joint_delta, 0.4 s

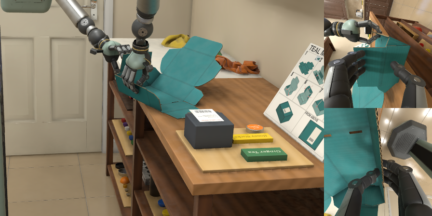R joints 91 23 -123 109 -47 -6 -30, 428 -41 938, -2 21 -98, -93 -35 -6, 0, tips 0 -3 144, 23 10 146, 0 13 145, -23 14 145. L joints 19 69 -72 113 3 20 39, 412 128 980, 38 -88 -29, -11 26 -96, 60, tips 0 39 145, 23 -38 147, 0 -38 147, -23 -38 147. Torso joints 885. Base. Camera 72 -1895 1489, 23 92 -32, 97 -22 5

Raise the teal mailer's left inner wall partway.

R500499500499499501501500t500517490i500487494m500488495r500488496 L451602495470525594495501t500500500i500499500m500500500r500500500 B500500500
